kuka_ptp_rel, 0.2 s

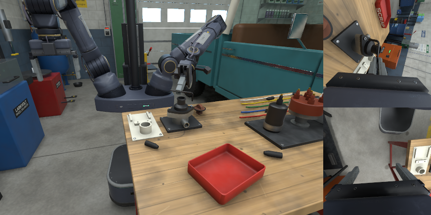R joints -18 15 -13 88 -17 80 0, 445 -242 1037, 0 0 -100, -16 99 0, 110. L joints 92 32 94 138 -132 12 -12, 441 189 967, 77 -42 -47, 43 -21 88, 4. Torso joints 447. Base. Camera 1081 47 1187, -91 10 -41, 11 99 0

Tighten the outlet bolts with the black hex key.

L: PTP_REL {A1 -1.44, A2 -2.79, A3 -2.75, A4 -1.25, A5 1.32, A6 -3.12, A7 -0.50}
L: GRIP(0.0)
